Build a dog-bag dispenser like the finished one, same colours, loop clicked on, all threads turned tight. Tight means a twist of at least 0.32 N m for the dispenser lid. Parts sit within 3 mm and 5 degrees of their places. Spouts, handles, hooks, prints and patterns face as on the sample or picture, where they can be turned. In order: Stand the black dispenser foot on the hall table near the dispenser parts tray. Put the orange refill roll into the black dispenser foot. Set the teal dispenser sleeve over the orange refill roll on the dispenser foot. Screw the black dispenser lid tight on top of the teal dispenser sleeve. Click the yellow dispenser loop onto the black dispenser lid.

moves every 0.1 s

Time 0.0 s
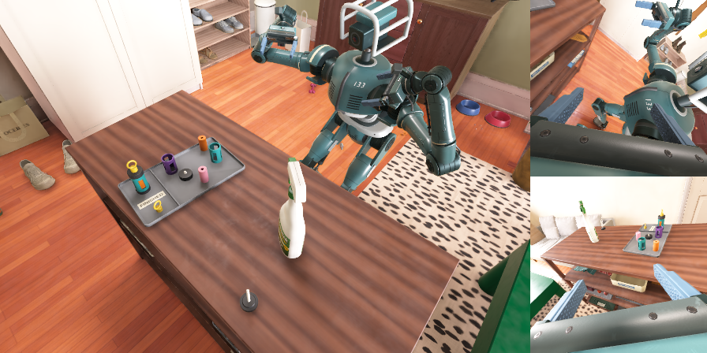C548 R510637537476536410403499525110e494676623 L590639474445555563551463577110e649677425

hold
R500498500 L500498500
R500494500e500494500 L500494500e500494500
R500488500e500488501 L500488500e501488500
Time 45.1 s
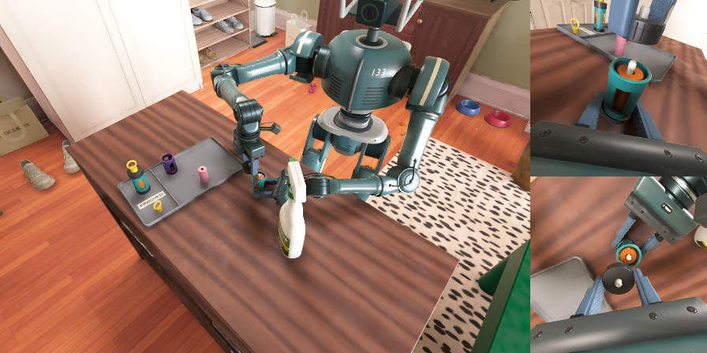C548 R486672413500600499551500414047e463633483 L492696411412538528531500595046e613684411

hold
R511501497
R520502494
R520504494
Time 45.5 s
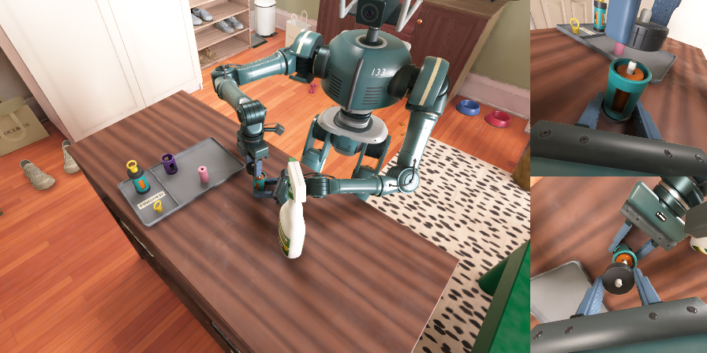C548 R490672412500600499551499414047e465633480 L492696411412538528531500595046e613684411

R512505496
R506507498500500500500
R502508500
R500509500
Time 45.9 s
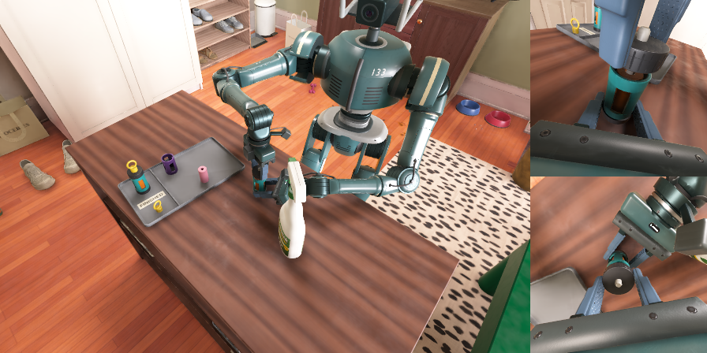C548 R494675411500600500551500414047e466634479 L492696411412538528531500595046e613684411

R500508500
R500506500
hold
hold
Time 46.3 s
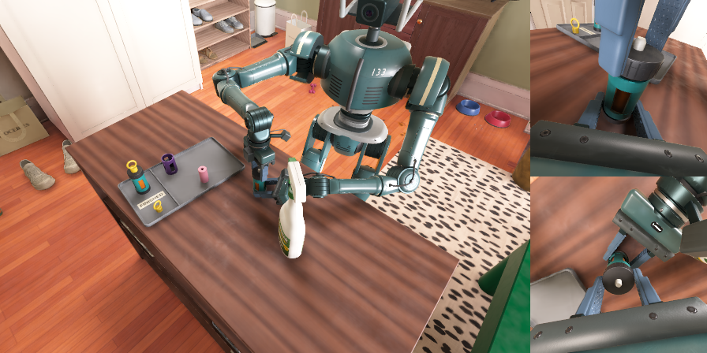C548 R493676411500600500551500414047e466635479 L492696411412538528531500595046e613684411

R500503500500523500500 L500503500
R500503500500546500500 L500506500
R500503500500555500500
R500503499499556500500
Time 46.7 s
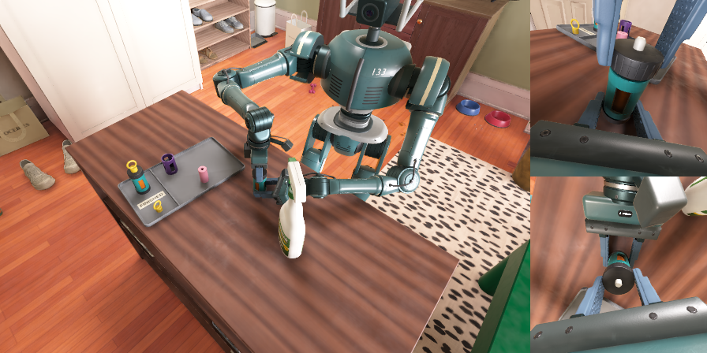C548 R494676411499600500491500400047e466636478 L492696411412538528531500595046e613684411

R500503499499557499500
R500503499499557499500
R500503499499557500500
R500503499499557500500
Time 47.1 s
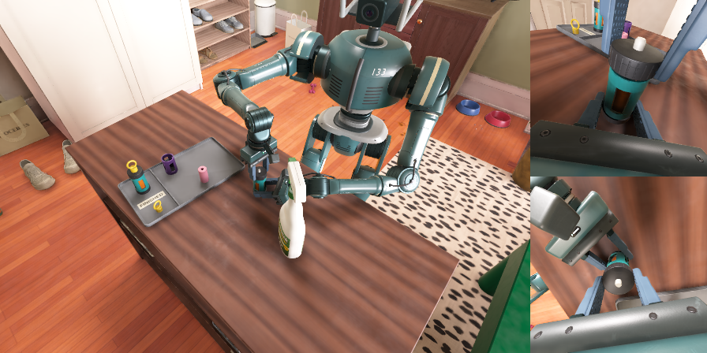C548 R494676411500600501421500439047e466637478 L492696411412537528531500595046e613684411

R499503499499557500500
R499503499499557500500
R499503498499557500500
R499503498499558500500e500500500
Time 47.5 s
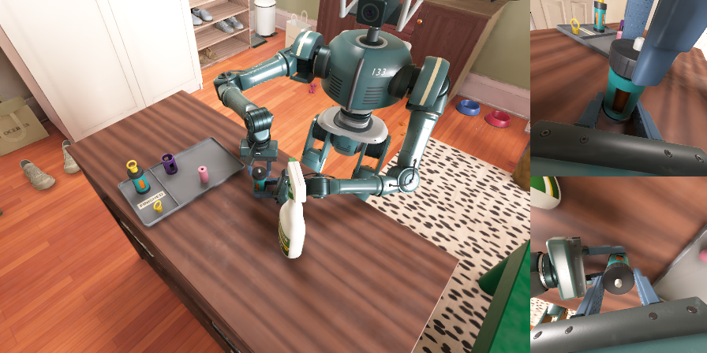C548 R494676411501600501402500518047e466638478 L492696411412538528531500595046e613684411

R499503499499557501500e498493502
R499503499499557501500
R498502499500557500500
R498501499500557500500
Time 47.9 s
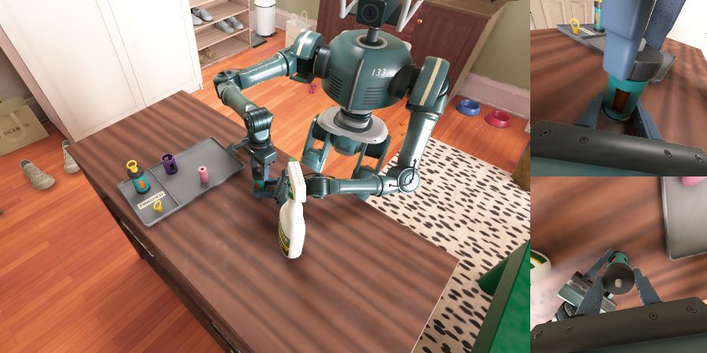C548 R494677411501600500447500585047e466637479 L492696411412538528531500595046e613684411

R499500499500557501500
R499500500500557501500
R499499500500557500500e500499500
R499498500500556500500
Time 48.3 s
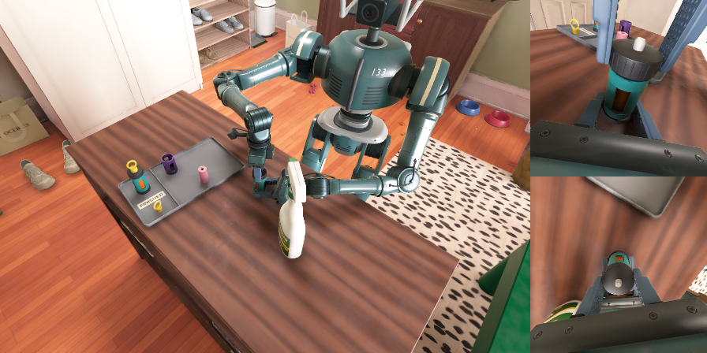C548 R494677411501600500527500596047e466638479 L492696411412538529531500595046e613684411

R499497500500557500500
R499496500500552500500
R500496500500533500500
R500496500500513500500
